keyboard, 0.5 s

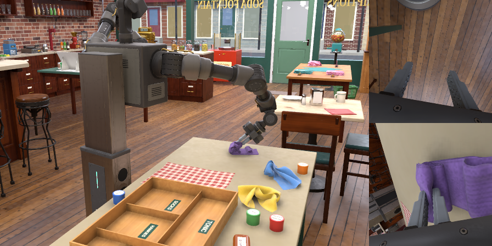R 279 610 1806, -75 66 4, 66 75 -3, 10. L -255 409 2156, 0 100 0, -86 0 52, 59. Base. Camera 657, 0 26 96, 100 0 0

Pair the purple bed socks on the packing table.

R> d6 f6 j3 x1
